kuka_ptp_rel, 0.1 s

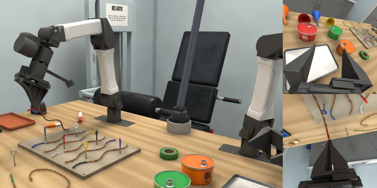R joints -3 8 91 54 92 3, 440 -327 950, 45 -6 -89, 13 99 -1, 3. L joints -63 7 140 61 20 70, 296 380 920, 77 -57 -30, -55 -82 15, 75. Camera 1006 501 1208, -80 -55 -22, -57 82 1

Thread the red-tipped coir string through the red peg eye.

R: PTP_REL {A1 0.00, A2 -3.08, A3 1.10, A4 -1.11, A5 -1.00, A6 2.01}
R: GRIP(0.0)
